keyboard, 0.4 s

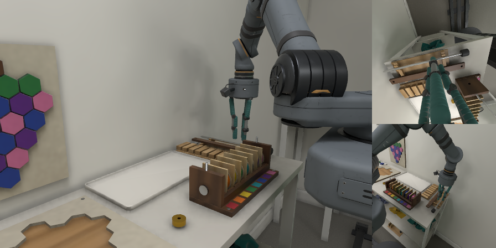R 194 252 892, 0 100 0, 99 0 -15, 24. Base. Camera 308, 0 23 97, 100 0 0

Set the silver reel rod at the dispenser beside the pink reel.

> f24 z3
